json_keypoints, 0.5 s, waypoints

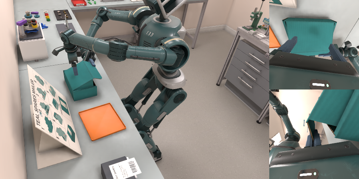R 412 -88 103, -16 99 0, 39 7 -92, 3. L 528 -14 166, -8 -16 -98, -2 -99 16, 110. Base. Camera 589 1096 915, -29 -71 -64, -95 31 8
{"right": {"points": [432.0, -206.0, 103.0, 408.0, -88.4, 113.6, 416.9, -86.9, 93.0]}, "left": {"points": [538.0, 4.7, 283.8, 526.9, -78.5, 176.1, 529.3, 49.8, 155.3]}, "base": [0.0, 0.0, 0.000]}

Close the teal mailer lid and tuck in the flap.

{"right": {"points": [424.9, -203.7, 119.0, 408.0, -84.9, 129.6, 414.5, -84.0, 110.5]}, "left": {"points": [545.6, 2.4, 283.5, 534.4, -80.8, 175.9, 536.8, 47.5, 155.0]}, "base": [0.0, 0.1, 0.000]}
